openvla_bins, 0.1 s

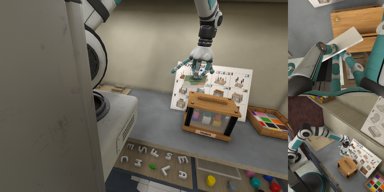R 264 -97 681, -7 89 46, 18 46 -87, 1, tips 0 -7 146, 112 -36 129, 6 7 147, -6 7 147, -113 -36 129. Base. Camera 486, 6 -89 -46

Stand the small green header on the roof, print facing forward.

142 131 120 128 147 137 23 128 128 128 128 128 128 128 128 128 128 128 128 128 128 128 128 128 128
